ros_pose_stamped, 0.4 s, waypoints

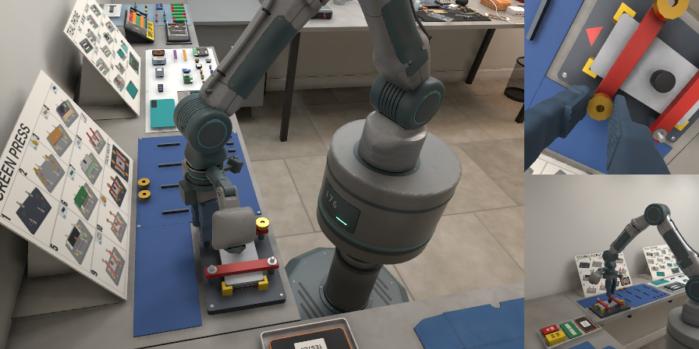R 556 49 63, 0 5 -100, 0 100 5, 25. Base. Camera 754 540 657, -41 -65 -64, -87 49 6
pose: {position: {x: 0.5565, y: 0.0492, z: 0.0625}, orientation: {x: 0.001, y: 1.000, z: 0.023, w: 0.002}}
gripper: {position: 0.0249}
base: {forward: 0.0000, left: 0.0000, turn_left: 0.000}

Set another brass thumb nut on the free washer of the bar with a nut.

pose: {position: {x: 0.5667, y: 0.0430, z: 0.0612}, orientation: {x: 0.475, y: 0.879, z: 0.025, w: 0.016}}
gripper: {position: 0.0173}
base: {forward: -0.0001, left: 0.0002, turn_left: 0.000}
